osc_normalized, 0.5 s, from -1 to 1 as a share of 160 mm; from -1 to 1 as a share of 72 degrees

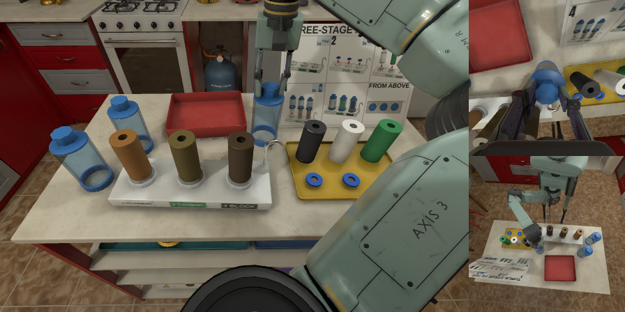R 708 36 202, 0 0 -100, 10 -100 0, 40. Base. Head 13 48. Camera 233 17 472, 65 15 -74, 22 -98 0

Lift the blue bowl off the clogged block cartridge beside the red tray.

[0.005, -0.001, -0.045, 0.000, 0.000, 0.000, 0.50, 0.000, 0.000, 0.000, 0.000, 0.000]
